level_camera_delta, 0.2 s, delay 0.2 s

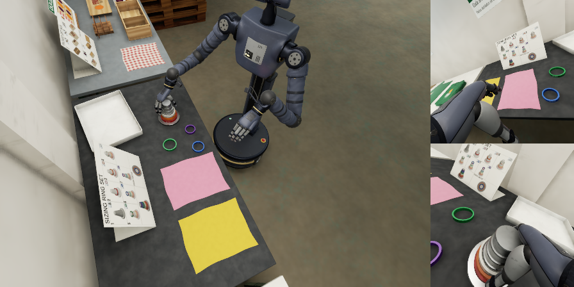R -248 1079 921, 17 95 -25, -79 -2 -62, 96, tips 16 -12 123, 21 104 124, 4 104 125, -13 104 122, -27 100 105. L 163 915 655, -24 97 -2, 63 17 76, 96, tips 15 12 123, 21 -106 124, 4 -106 125, -13 -107 122, -28 -104 102. Base. Camera 1159, 4 85 53, 100 -5 0

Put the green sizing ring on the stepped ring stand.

R498425496501500500500t500501501i500497501m500497500r500498500l499501499 L500500500 B500500500
